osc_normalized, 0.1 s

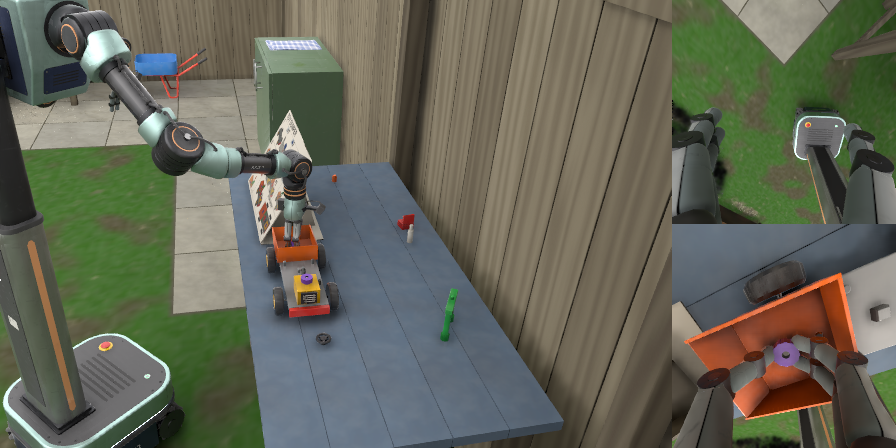R 376 -585 878, 0 -1 -100, -88 -48 0, 15, tips 0 -17 144, 12 16 146, -12 16 146. L 514 335 990, 0 0 -100, 0 -100 0, 126, tips 0 75 145, 12 -74 147, -12 -74 147. Base. Camera -704 -1509 1778, 70 51 -51, 61 -79 4

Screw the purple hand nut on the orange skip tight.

[0.000, 0.000, 0.000, 0.000, 0.000, 0.000, 0.99, 0.000, 0.000, 0.000, 0.000, 0.000, 0.000, 0.000, 0.000, 0.000, 0.000, 0.000, 0.000, 0.000, 0.000, 0.000, -1.00, 0.000, 0.000, 0.000, 0.000, 0.000, 0.000, 0.000, 0.000, 0.000, 0.000, 0.000, 0.000]
